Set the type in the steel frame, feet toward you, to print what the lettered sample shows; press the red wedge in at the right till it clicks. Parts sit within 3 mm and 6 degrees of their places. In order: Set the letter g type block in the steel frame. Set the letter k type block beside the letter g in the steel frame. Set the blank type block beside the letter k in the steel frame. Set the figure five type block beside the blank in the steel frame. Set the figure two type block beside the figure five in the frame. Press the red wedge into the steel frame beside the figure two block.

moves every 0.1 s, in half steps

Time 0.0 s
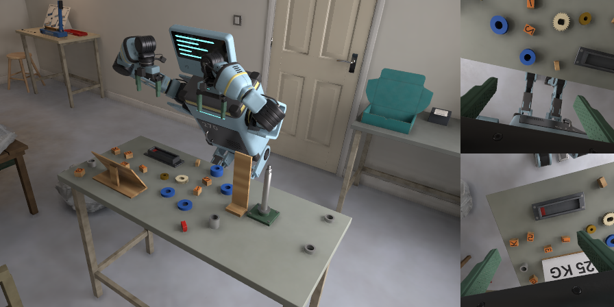C529 R412637625500600500584500446110e370619679 L485641586500600500416500555110e541624547

hold
B499498504
B495492513
B491485526
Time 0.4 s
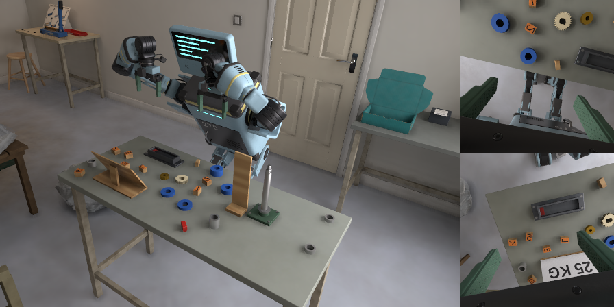C529 R412637624500600500586500449110e370619678 L486642587500600501415499552110e542624549

B487478538
B484472547
B483468552
B482467555
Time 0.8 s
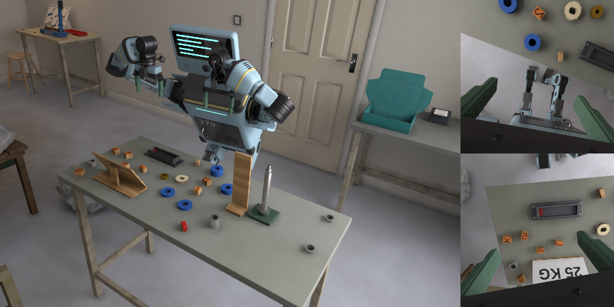C529 R413637624500600500592500462110e364619671 L492641598500600500408499539110e553624567

B482468554
B483470551
B486474544
B489480534
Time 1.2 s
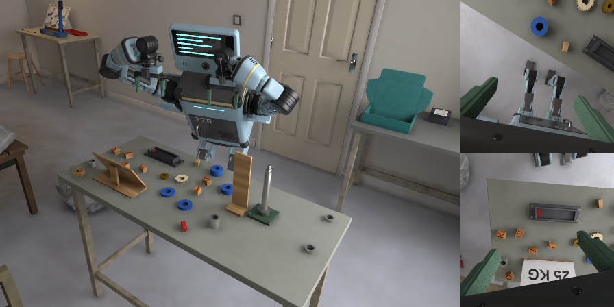C529 R414637623500600499597500476110e359619662 L496641610500600500403500525110e561624588

B493487522
B497495510
hold
hold
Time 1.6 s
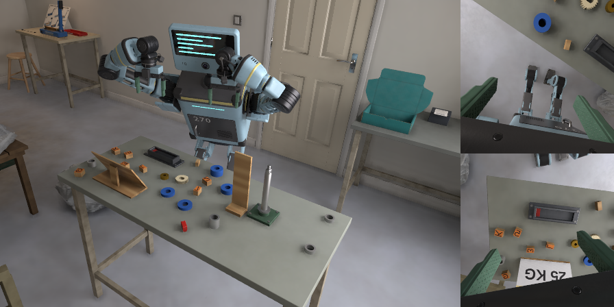C529 R415637622500600500598500479110e357619659 L497641611500600500403499522110e563624594

hold
hold
hold
hold
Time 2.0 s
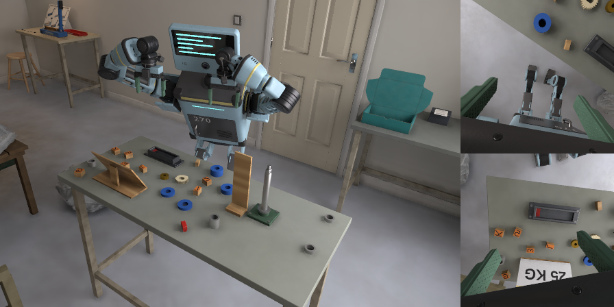C529 R415637623500600500598500479110e358619659 L497641611500600500403500522110e563624594

R491506496500514500460
R480514491500528500460
R469520486500540500460
R463524484500550500461
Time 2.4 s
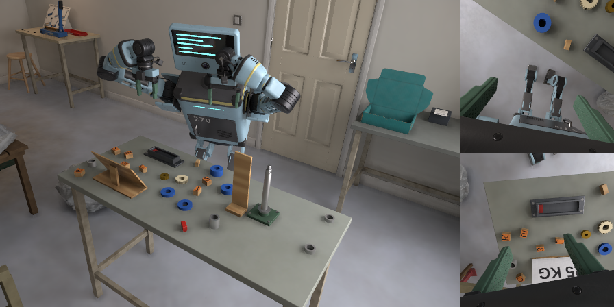C529 R410640620500600500590500456070e355621661 L497641611500600500403500522110e563624594

R458528482500560500500e481512524
R454532480502566501500e481514524
R451532478500568500500e481516522
R451532478500568500500e482518521
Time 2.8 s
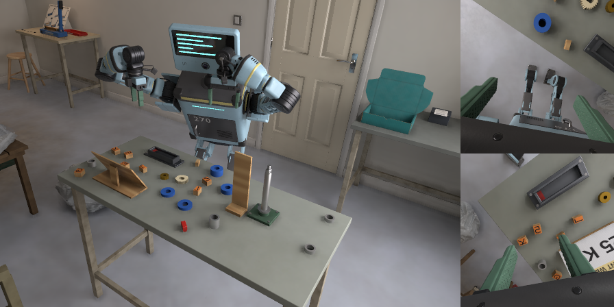C529 R399647616500600500557500418053e351625666 L497641611500600500403499522110e563624594

R452532479500568500500e483518519
R451532477499568502500e485518515
R451532477499566502500e486516516
R451532478500568500500e489514515
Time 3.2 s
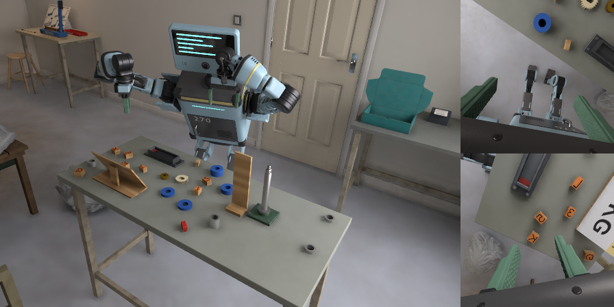C529 R388654611500600501508501400050e348628670 L497641611500600500403500522110e563624594

R451530478500568500500
R451530477499568502500
R451532477499568502500
R451530477499566502500
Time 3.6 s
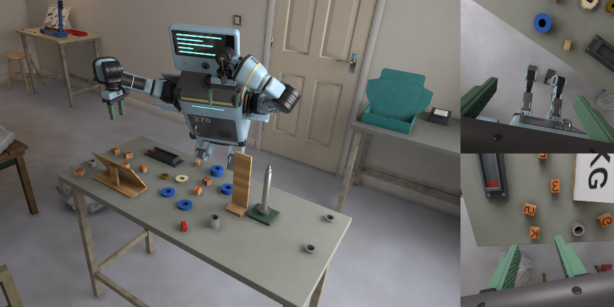C529 R377661606500600500457500410050e346632672 L497641611500600500403500522110e563624594

R451528477500566500500e495508507
R449528476500568500500e496508505
R450526474499568502500e498506499
R451526472499568502500
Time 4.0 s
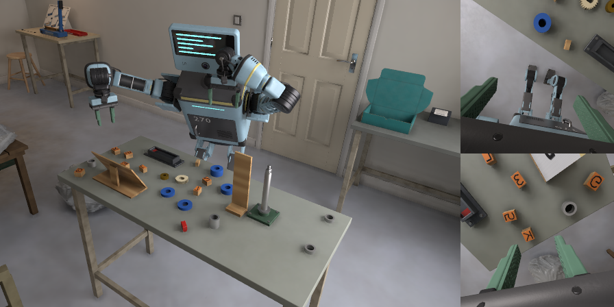C529 R366667601500600501417501444050e345634672 L497641611500600500403500522110e563624594

R450520469499568502500
R450518469499568502500
R451514468499568502500
R452510464500566500500e510496476
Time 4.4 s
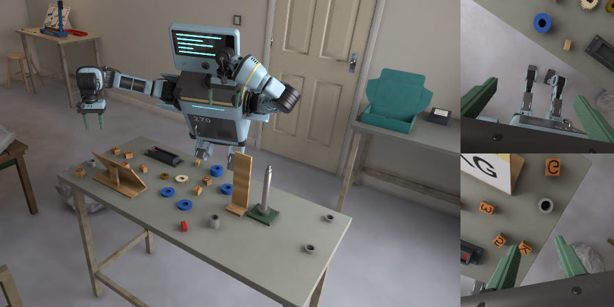C529 R355670594500600501400500493050e346635669 L497641611500600500403500522110e563624594

R455508458499568502500e515490470
R458510456499568502500e518492464
R467514451499566502500e522496459
R475520448499568502500
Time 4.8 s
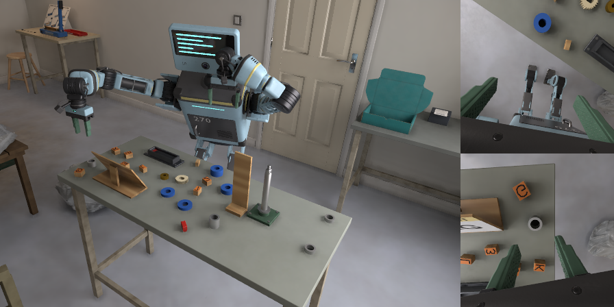C529 R346673584500600501410500544050e350633661 L497641611500600500403500522110e563624594

R484526447499568502500
R491528446499568502500
R496534450499566502500
R496542455499566502500
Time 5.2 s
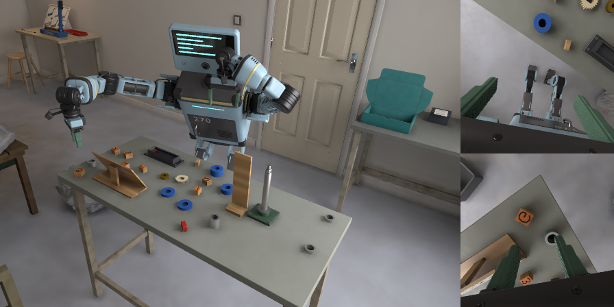C529 R344680572500600501444500583050e356635649 L497641611500600500403500522110e563624594

R496548463499568502500
R499552471499568502500
R500552480499562502500
R499550487497556501500
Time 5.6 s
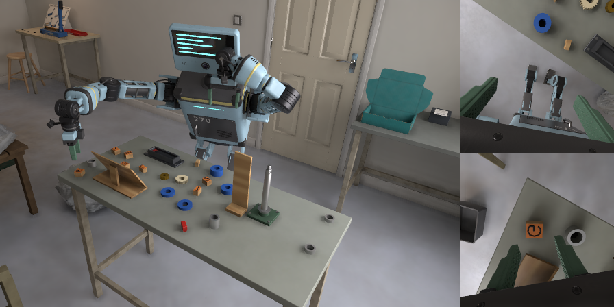C529 R344692567500600501491499600050e360641642 L497641611500600500403500522110e563624594

R498540495498544499500
R498530499500532500500e500504500
R500514500500518500500
R503502499
